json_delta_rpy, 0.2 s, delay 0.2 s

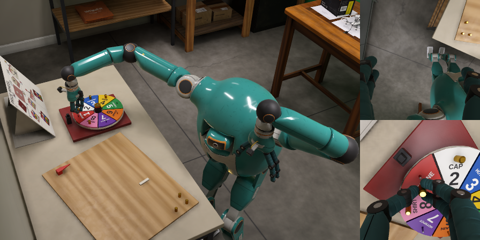R 374 -686 100, -8 -5 -100, -88 -47 10, 1, tips 0 -10 145, 12 9 146, -12 9 146. L 330 291 411, 0 0 -100, 0 -100 0, 126, tips 0 75 145, 12 -74 147, -12 -74 147. Base. Camera 1204 700 1426, -56 -49 -67, -67 74 3

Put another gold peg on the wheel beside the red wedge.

{"right": {"position": {"x": 1.4, "y": -3.5, "z": -7.7}, "rotation": {"roll": 2.4, "pitch": -0.8, "yaw": -0.6}, "grip": 0.00}}
